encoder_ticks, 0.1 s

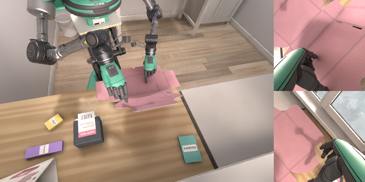R joints 55 27 -41 105 29 -93 41, 565 -106 959, 1 0 -100, 100 4 1, 78, tips 15 -5 124, 18 102 125, 4 75 122, -12 61 115, -22 47 97. L joints 8 40 -27 121 28 -65 12, 414 141 764, -2 2 -100, -87 49 3, 68, tips 15 9 124, 15 -104 124, 6 -43 74, -10 -40 66, -22 -39 60. Torso joints 248. Base. Camera 860 -214 1447, -45 30 -84, 48 87 5
2671,2359,1587,3238,2373,989,2512,78,15,-5,124,18,102,125,4,75,122,-12,61,115,-22,47,97,2135,2503,1737,3430,2370,1313,2183,68,15,9,124,15,-104,124,6,-43,74,-10,-40,66,-22,-39,60,248,0,0,2048

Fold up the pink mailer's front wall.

2672,2358,1586,3234,2373,990,2511,96,16,-11,124,21,106,124,4,102,125,-12,105,122,-28,99,104,2144,2498,1730,3418,2373,1302,2180,69,15,8,124,16,-111,121,6,-43,74,-10,-40,67,-21,-39,59,248,0,0,2048
